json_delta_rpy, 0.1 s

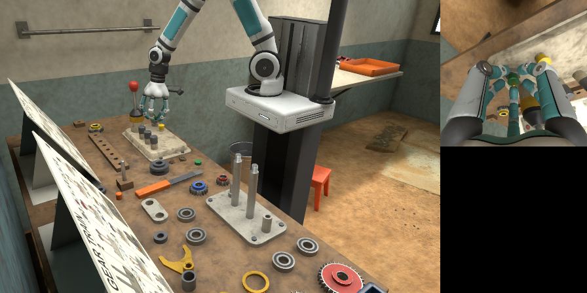R 393 -294 71, 16 2 -99, 96 22 16, 34, tips 0 -25 147, 24 -8 147, 15 21 147, -14 20 146, -24 -7 147. Base. Camera 892 885 572, -52 -73 -45, -82 57 4

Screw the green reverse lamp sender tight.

{"arm": {"position": {"x": -0.1, "y": -0.5, "z": 0.0}, "rotation": {"roll": -1.9, "pitch": -0.2, "yaw": 11.2}, "grip": 0.22}}
